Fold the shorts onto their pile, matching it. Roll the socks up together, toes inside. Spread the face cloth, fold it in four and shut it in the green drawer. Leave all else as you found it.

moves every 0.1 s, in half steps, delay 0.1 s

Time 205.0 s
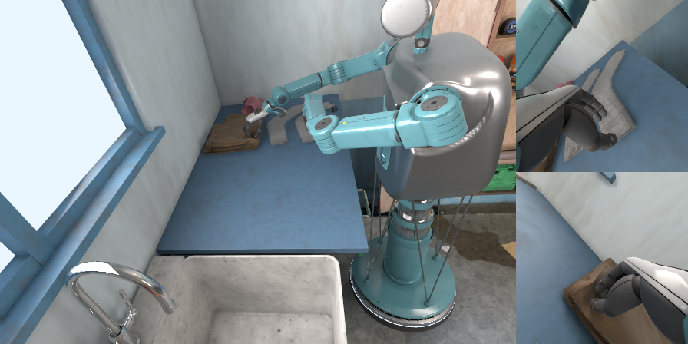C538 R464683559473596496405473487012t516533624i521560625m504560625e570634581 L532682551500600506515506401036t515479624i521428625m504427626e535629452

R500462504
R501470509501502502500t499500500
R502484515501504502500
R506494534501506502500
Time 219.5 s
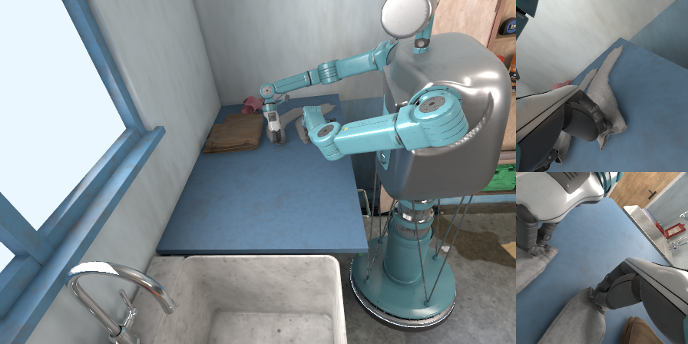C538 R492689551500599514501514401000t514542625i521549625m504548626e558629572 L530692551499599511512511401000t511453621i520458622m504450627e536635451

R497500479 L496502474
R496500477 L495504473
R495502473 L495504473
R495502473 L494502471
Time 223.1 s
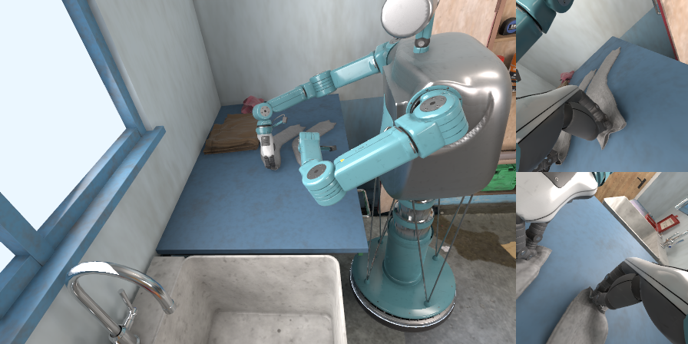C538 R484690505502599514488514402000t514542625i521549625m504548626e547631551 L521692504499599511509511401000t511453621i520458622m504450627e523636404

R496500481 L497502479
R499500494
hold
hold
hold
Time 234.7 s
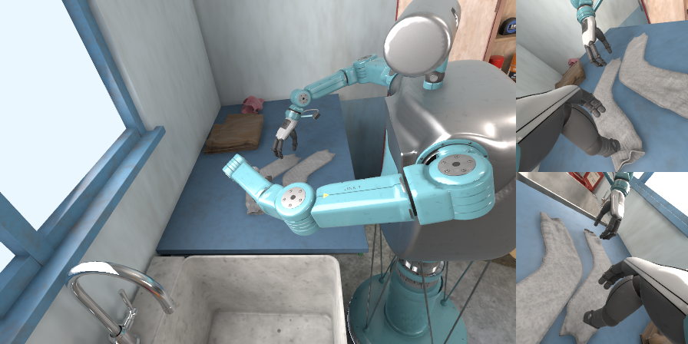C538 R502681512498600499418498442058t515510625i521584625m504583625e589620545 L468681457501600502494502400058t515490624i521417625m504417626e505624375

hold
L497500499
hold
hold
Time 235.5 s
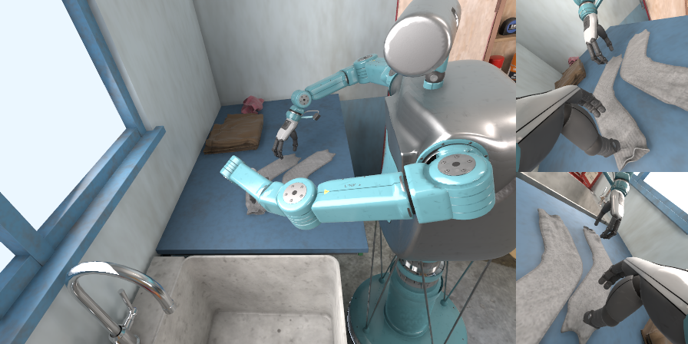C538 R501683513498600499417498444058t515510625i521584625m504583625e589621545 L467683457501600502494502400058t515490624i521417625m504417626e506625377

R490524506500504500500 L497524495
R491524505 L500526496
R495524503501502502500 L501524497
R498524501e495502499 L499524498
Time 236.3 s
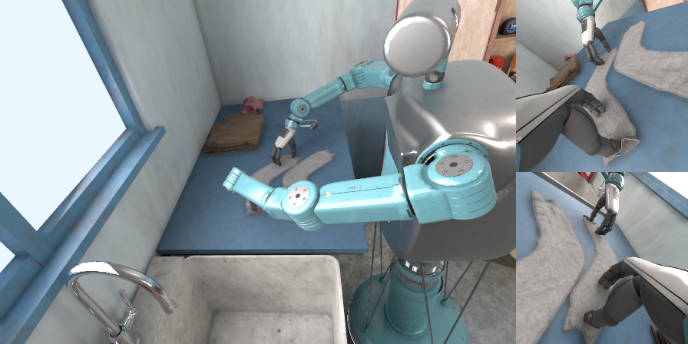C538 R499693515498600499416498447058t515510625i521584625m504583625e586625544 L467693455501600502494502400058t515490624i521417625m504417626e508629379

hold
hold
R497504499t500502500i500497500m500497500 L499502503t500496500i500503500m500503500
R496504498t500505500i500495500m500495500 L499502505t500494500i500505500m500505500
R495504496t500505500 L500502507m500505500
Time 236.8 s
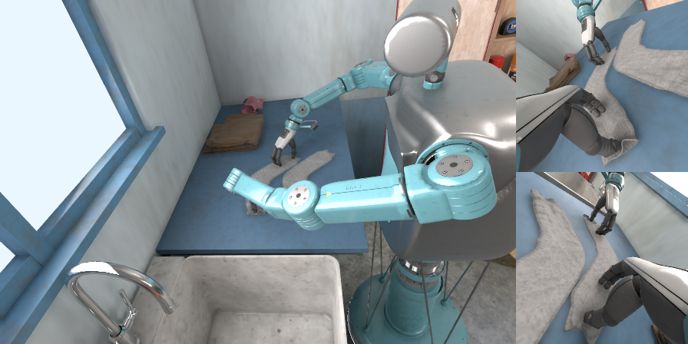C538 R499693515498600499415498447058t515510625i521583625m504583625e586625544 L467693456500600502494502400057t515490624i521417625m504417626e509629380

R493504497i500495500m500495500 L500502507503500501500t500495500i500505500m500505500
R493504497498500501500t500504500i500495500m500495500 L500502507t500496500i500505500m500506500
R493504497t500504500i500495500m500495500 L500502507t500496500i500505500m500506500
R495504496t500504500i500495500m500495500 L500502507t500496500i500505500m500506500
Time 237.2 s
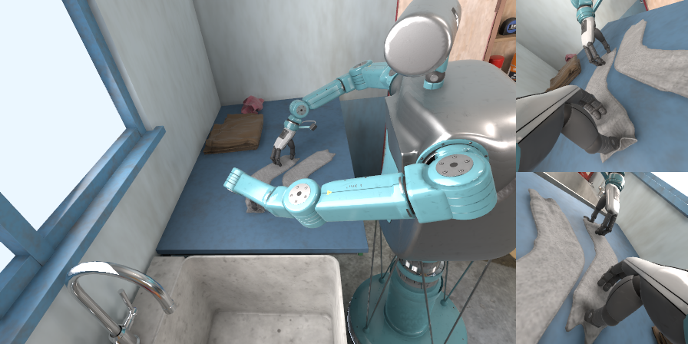C538 R498693514498600499415498447049t515513624i521577625m504577625e585626543 L466693457500600503494503400046t515484624i521423626m504423626e509629382

R495504496499500503500t500505500i500495500m500495500 L500502507t501496500i500505500m500506500
R492504495i500495500m500495500 L501502506t501496500i500505500m500506500
R493504497t501505500i500495500m500495500 L501502506502500499500t500496500i500506500m500506500
R493504497498498501500t501505500i500495500m500495500 L500504507t500496500i500506500m500506500
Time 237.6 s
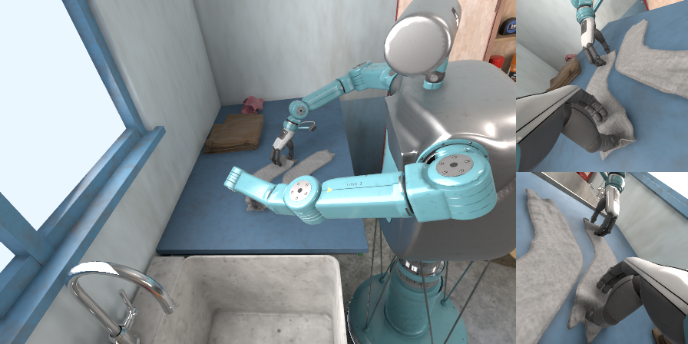C538 R496693513497600498415497447040t514516625i521571625m504571625e584626543 L467693458500600503494503400036t515481624i521429626m504430626e510629384

R495504496t501505500i500495500m500495500 L500502507502500499500t500496500i500506500m500506500
R495504496499500503500t500505500i500494500m500495500 L500502507503500501500t500496500i500506500m500506500
R492504495t500506500i500494500m500495500 L500504507t500495500i500506500m500506500
R492504495497500502500t500506500i500494500m500495500 L500502507503500501500t500495500i500506500m500506499
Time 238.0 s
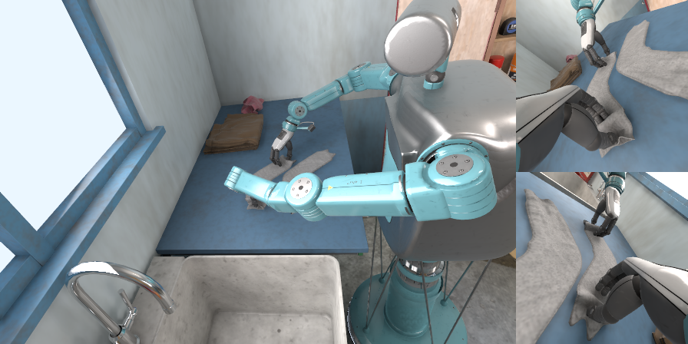C538 R495693512496600498416496446030t515520625i521565626m504565625e583627543 L467693460500600505494505400025t515477624i521436626m504437626e511629386

R492506495497500502500t500506500i500494500m500495500 L501502509503500498500t500495500i500506499m500506499
R492506495498500504500t500506500i500494500m500495500 L501504509503500498500t500495500i500506500m500506500
R494506494498500504500t500506500i500494500m500495500 L501504509504500500500t501495500i500506500m500505500
R495506496498500504500t500506500i500494500m500495500 L501504509t501495500i500505500m500505500
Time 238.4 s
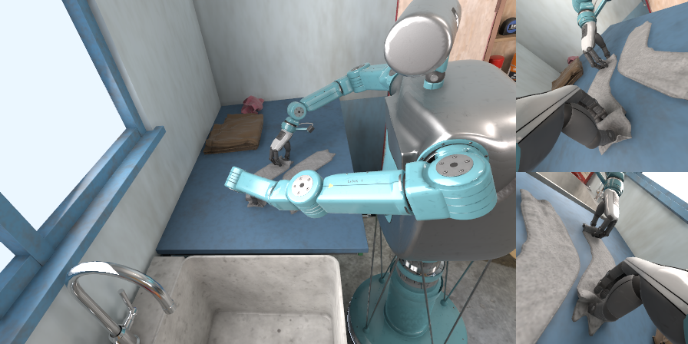C538 R494693511495600497416494446018t515526625i521558626m504559626e583628542 L467693462501600506494507400013t514472624i521443625m504444625e512628388

R492506495t501506500i500494500m500495500 L501504509503500501500t501495500i500506499m500505500
Rt501506500i500493499m500494500 Lt500495500i500506499m500505500
R497506499498500501500t501506500i500493498m500494500 L499504503502500499500t500495500m500505500
Rt500506500m500494500 Lt500494500i500504499
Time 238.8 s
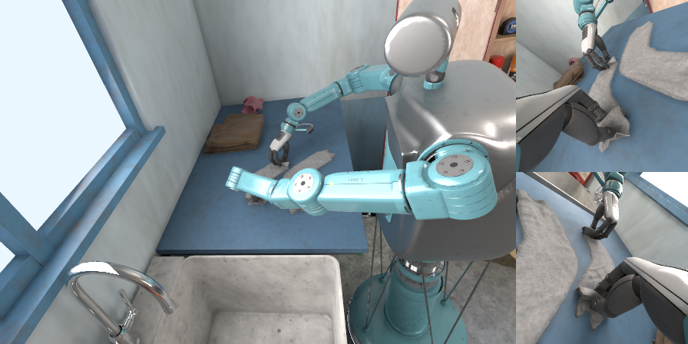C538 R492693510493600496416492447005t515532625i521552626m504553626e582628542 L467693463500600508494508401002t515467624i521449626m504450626e513628389

Rt500507500m500495500 L500504500t500497499i500502499m500501499
R500506500t501510497i499494498m500497498 Lt502481494i499512495m500506496
Rt503525490i498484493m501492495 Lt504467485i497521489m501512493
Rt505538480i496474486m501487491 Lt506458478i496526485m501515491
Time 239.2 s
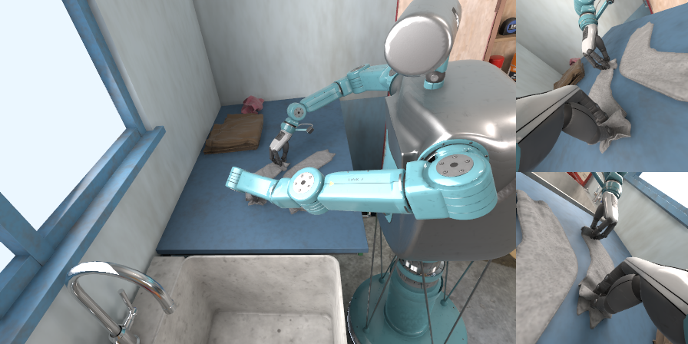C538 R492692510492600495416491447000t515535625i521550625m504548626e582628542 L467693463500600509494509401000t515467625i522452625m504451626e513628390

Rt506541478i496472484m501486492
hold
hold
Rm501486492
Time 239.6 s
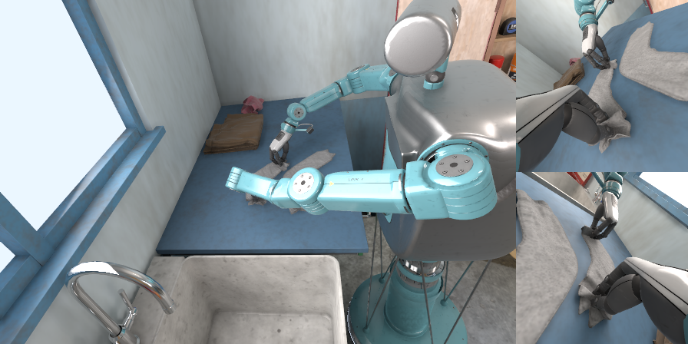C538 R492693510492600495416491447000t515536625i522548625m504547625e582628542 L467693463500600509494509401000t515466624i521452625m505452625e513628390

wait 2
R503496501 L502494499
R504488500t506541478 L503486498t506459479
R505480501 L503480498
R507476500 L503476498
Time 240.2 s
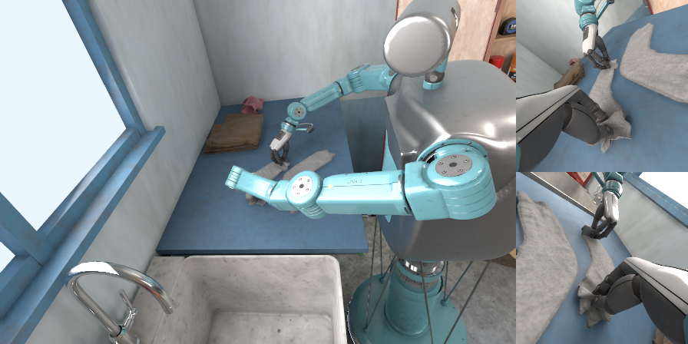C538 R493692510493600495416491447000t515536625i522548625m504547625e583628542 L467692463501600509494509401000t515466625i521452625m505452626e511629387

R505474501 L505474497e483486475
R505474501 L505474497e483482475
R505474501 L505472497e484486477
R507474500 L506476499e487486482
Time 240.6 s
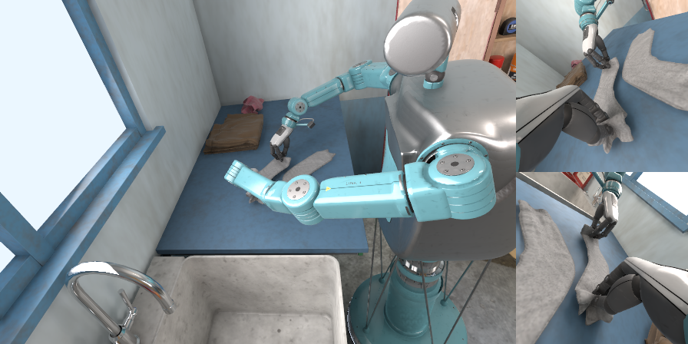C538 R494686511492600495416491447000t515536625i522548625m504547625e585625544 L468686463500600509494509401000t515466625i521451625m505452626e508626381

R505476501 L503478498
R504480502 L503482498
R503490501 L503488498
hold
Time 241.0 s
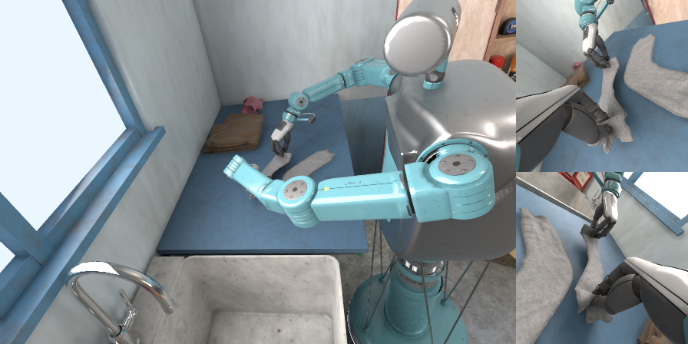C538 R495681511492600495416491447000t515536625i522548625m504547625e586622545 L469681462501600509494509401000t515466625i521451625m505452626e506624378

L500500500
hold
hold
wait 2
R514498501 L516500500
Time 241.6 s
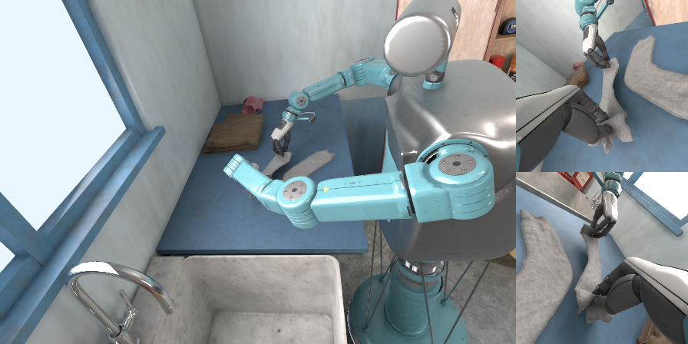C538 R495681511493600495416491447000t515536625i522548625m504547625e586622545 L469681462501600509494509401000t515466625i521451625m505452626e506624377

R530498499 L531498498500498500500
R538498498 L540498497
R539498500 L543498498500496500500
R540498502 L545500497
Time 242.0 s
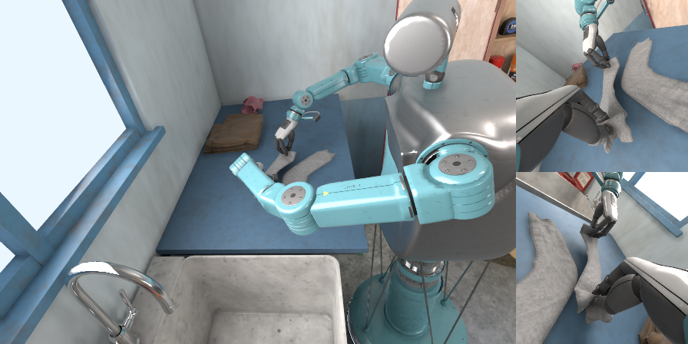C538 R500680511492600495416491447000t515536625i522548625m504547625e591619546 L475680462500600509495509401000t515466625i521451625m505452626e504624372

R539498500 L544498495500496500500
R538500498 L542498496e491486477
R538500498 L543498498499498498500
R538500498 L540500497499496498500
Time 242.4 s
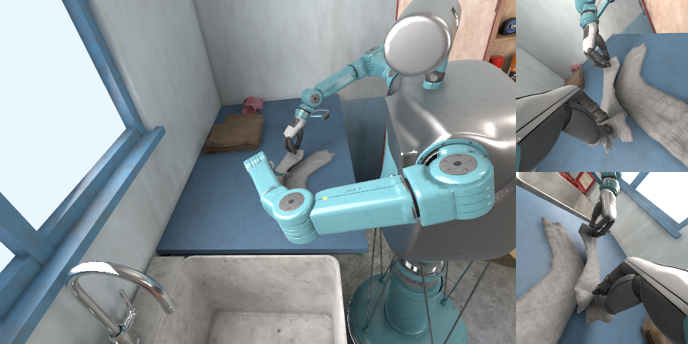C538 R509680511492600495416491447000t515536625i522548625m504547625e598614547 L484680461500600509498509400000t515466625i521451625m505452626e502622366

R537498499 L538500498500496500500
R534502498 L534502498502496499500
R531506498 L531506498
R527514498 L530514499499496498500
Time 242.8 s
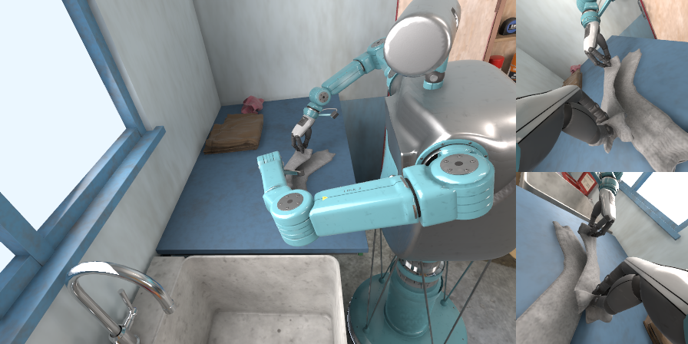C538 R517680510492600495416491447000t515536625i522548625m504547625e603608548 L493680461500600509501509400000t515466625i521452625m505452626e502621363

R526518496 L528518500
R524522497 L523522500500496500500
R522522498 L521522499
R518520499 L518520499
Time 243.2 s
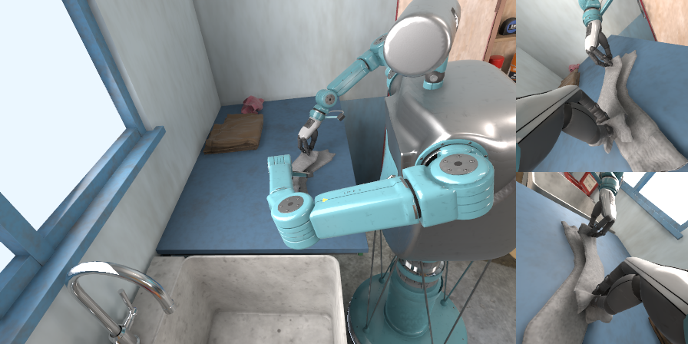C538 R523684510492600495416491447000t515536625i522548625m504547625e606605547 L498684461500600509503509400000t515466625i521452625m505452626e502622362

R515518498 L515518498
R513516499 L513516499
R512512500 L512514500e501502502
R509512499 L512512500
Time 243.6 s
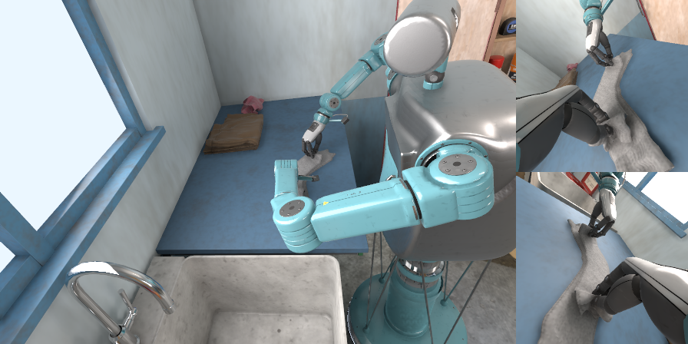C538 R526688510492600495416491447000t515536625i522548625m504547625e607605547 L502688460500600509504509400000t515466625i521452625m505452626e503625362

R509512499 L509510499
R507510500 L506510499
R504508500 L504510500500498500500
R503506501
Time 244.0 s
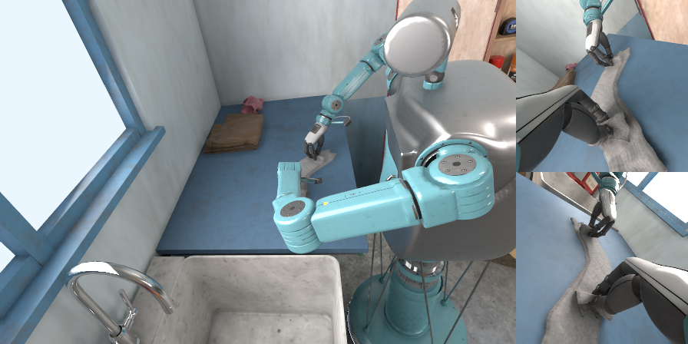C538 R528690510492600495416491447000t515536625i522548625m504547625e607605547 L504690460500600509504509400000t515466625i521452625m505452626e503626362

hold
hold
hold
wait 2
R503502498502500499500 L502502496498500501500
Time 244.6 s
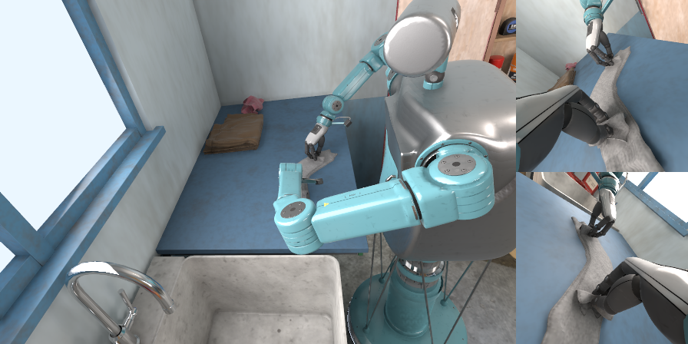C538 R529691510493600495416491447000t515536625i522548625m504547625e607605547 L504691460500600509505509401000t515466625i521452625m505452626e503626362

R508504498 L506504494497500499500
R511506498501500497500 L507506491497500499500
R511506498502500496500 L507506491496500500500
L504504495
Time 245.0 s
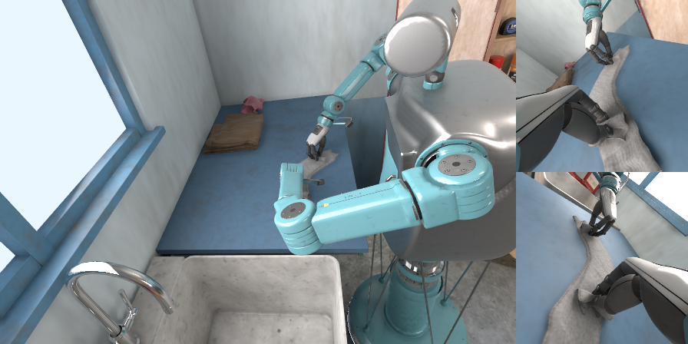C538 R530691509494600496416493447000t515536625i522548625m504547625e607605547 L505691459500600507505507400000t515466625i521452625m505452626e503626362

hold
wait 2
Rt505535483i496478489m501491494 Lt505464482i497522488m501510493
Rt502511495i499501499m500510500 Lt502487495i500497500m499491500
Rt500481501i500527502m500531501 Lt501515500i500473502m500468502
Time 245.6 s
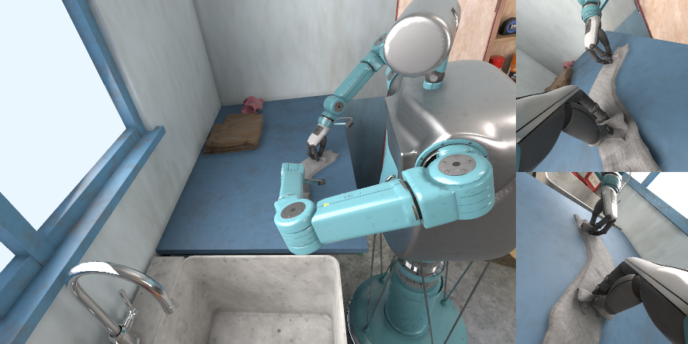C538 R531692509495600497416494446000t515536625i522548625m503547625e607605547 L506692459500600506504506400000t514465624i521451625m502452625e503626362

Rt500470500i500533501m500534501 Lt501527500i500467501m502464501
Rt501466500i499531499m501525500 Lt501534500i499470498m502473499
R500500500t500482499i499519498m501515499 Lt500520500i499482498m502482497
Ri500508499 Li500492499m501494499
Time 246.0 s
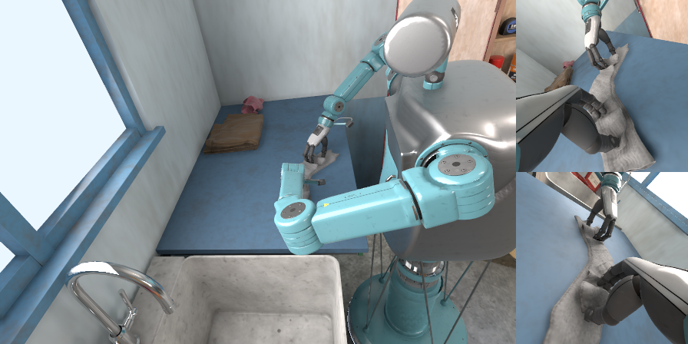C538 R531692509495600497416494446056t515510625i521580626m504580626e607605547 L506692458500600506505506400056t516490624i521419626m504418626e503626362

Rt500501500i500503500 Li500497500m500498500
Rt500501500
hold
L501500497t499500500m500501500
R503500501501500497500 Lt499499500
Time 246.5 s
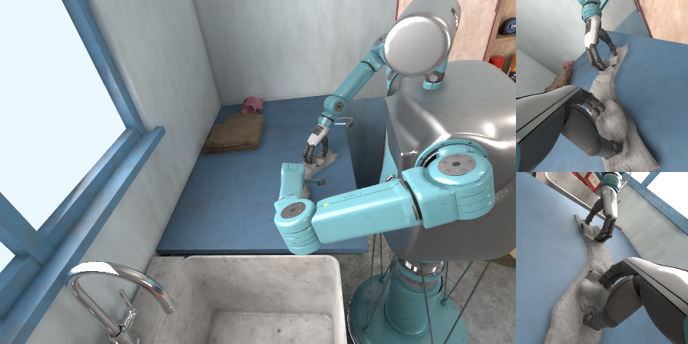C538 R531692509495600497416494446062t515508624i521585625m504586625e607605547 L506692458500600506505506400064t515493624i521415625m504414625e503626362

R504500502 L500500496497500499500
R505500504501500497500 L499500494t500499500
R505500504 L499500494497500499500
R505500504502500499500 L501500495
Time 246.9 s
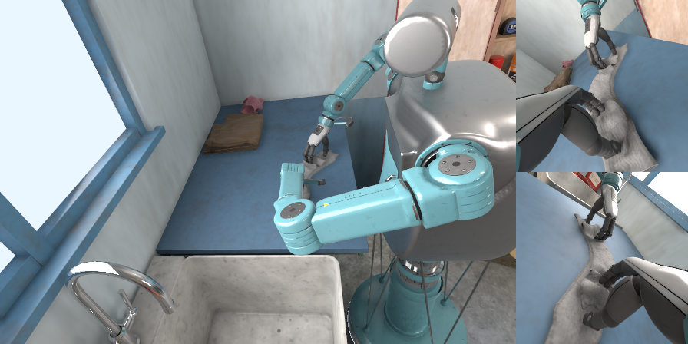C538 R532692510497600497416496446062t515508624i521585625m504586625e607604547 L506692457500600505505505400063t515492624i521415625m504414625e503626361

R504500502 L501500495498500501500
R505500501 L501500495
R507500503502500499500 L500500496
R505500504 L499500494497500499500
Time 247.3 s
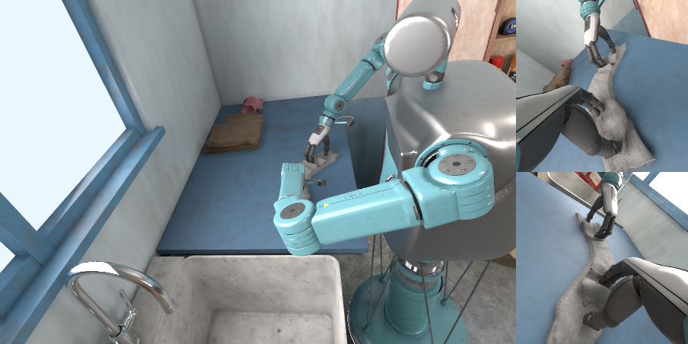C538 R533692510497600498416496446062t515508624i521585625m504586625e608603547 L506692456500600504505504400063t515492624i521414625m504414625e503626361

R504500502 L500500493
R505500504499500498500 L501500495
R505500504 L501500495
R505500504 L500500496
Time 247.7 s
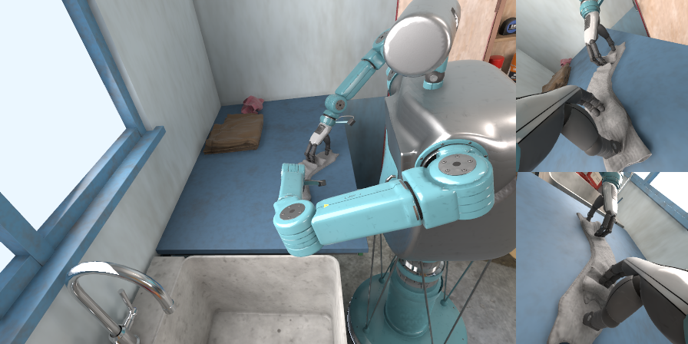C538 R534692511498600498416497446063t515508624i521585625m504586625e608603547 L506692455500600502505502400063t515492624i521414625m504414625e503625360

R505500501 L499500494
R505500501502500499500 L500500493
R505500504 L500500493
R505500504 L501500495
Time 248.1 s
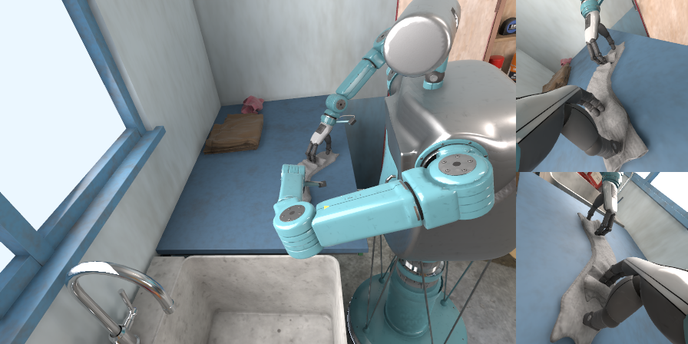C538 R535692512498600499416498446063t515508624i521585625m504586625e609602547 L506692453500600502505502400063t515492624i521414625m504414625e502625359

R505502504 L500500496
R505502501 L500500496
R505500504 L500500493
R505500504 L500500493498500501500
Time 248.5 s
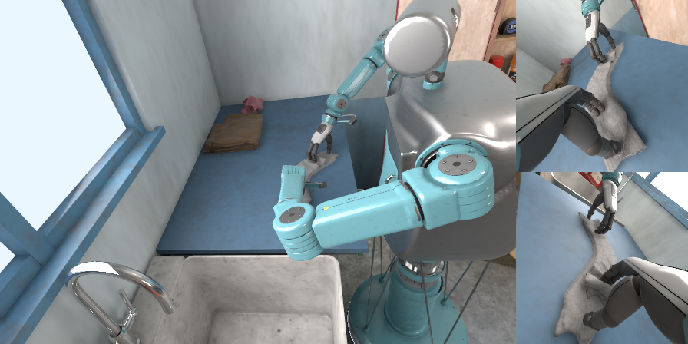C538 R536692512498600499416498446063t515508624i521586625m504586625e609601547 L506692452500600502505502400063t515492624i521414625m504414625e502625357

R504500502
hold
L500500500
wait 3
R501492502 L500492500
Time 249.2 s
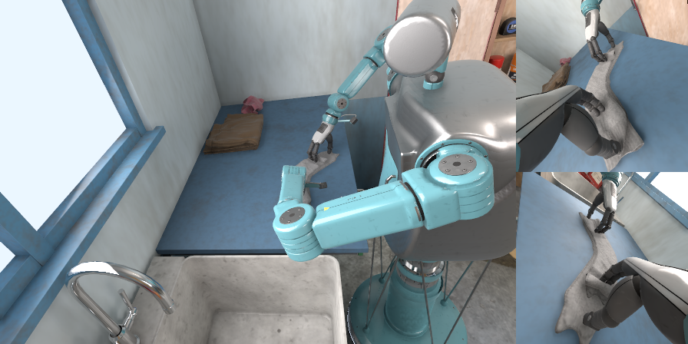C538 R537692513498600499416498446063t515508624i521586625m504586625e610600547 L506692451500600502505502400063t515492624i521414625m504414625e502625357

R503482501 L500484500502500499500
R503476501498500501500 L500478500
R503476501 L499476498502500499500
R501478502499500503500 L499472498
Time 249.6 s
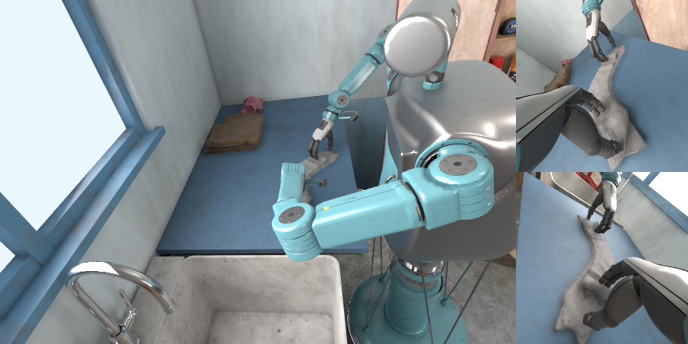C538 R537688513498600499416497446063t515508624i521585625m504586625e611598547 L506688451500600503505503400063t515492624i521414625m504414625e502624356

R501480502498500504500 L501468497503498501500
R502480503 L498466489501494502500
R503480505498500504500 L496464481500490500500e494474478
R502480508 L493462469499490498500
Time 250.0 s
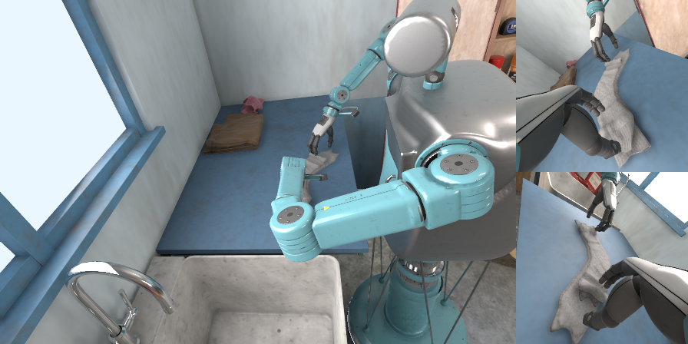C538 R537684514496600497416495446063t515508624i521586625m504586625e613594546 L505681450499600504508504400063t515492624i521414625m504414625e501621354

R502482508498500504500 L491460461500490500500
R502484508 L490458452500490500500
R501486509498500504500 L491458445500492500500
R502488511 L490458443500492500500
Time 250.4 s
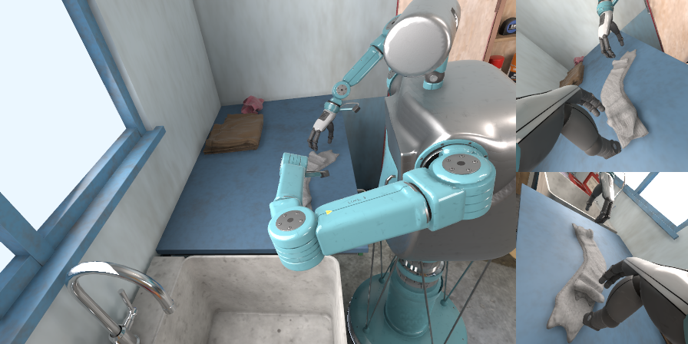C538 R538680516493600496416492446063t515508624i521585625m504586625e616591545 L504672441499600504515504401063t515492624i521414625m504414625e500615345

R502490511498500501500 L489462442499492498500
R503492510498500501500 L488464444499492498500
R502494508499500503500 L489468451500494500500
R501498506 L495480468
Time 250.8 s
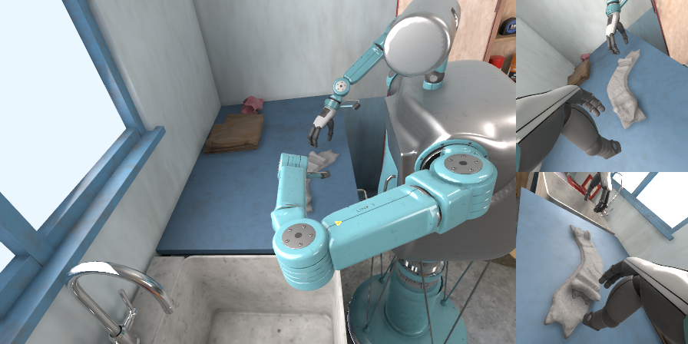C538 R538678518492599495416490447063t515508624i521585625m504586625e618591544 L501664429499600504521504402063t515492624i521414625m504414625e503610332

R499500503
hold
hold
hold
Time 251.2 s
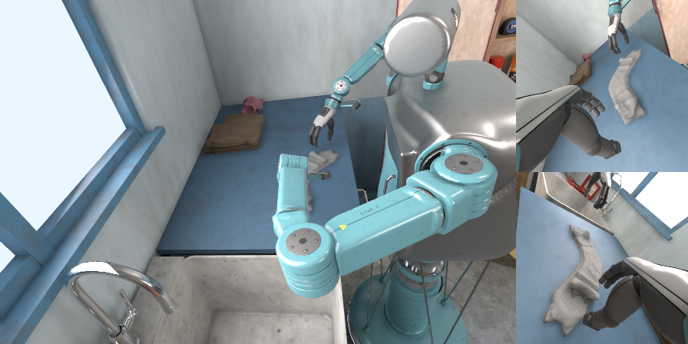C538 R538677518491599495416490447063t515508624i521585625m504586625e619591544 L501662426499600504521504402063t515492624i521414625m504414625e504608328

hold
hold
R502500499
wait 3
R497500502 L497500499
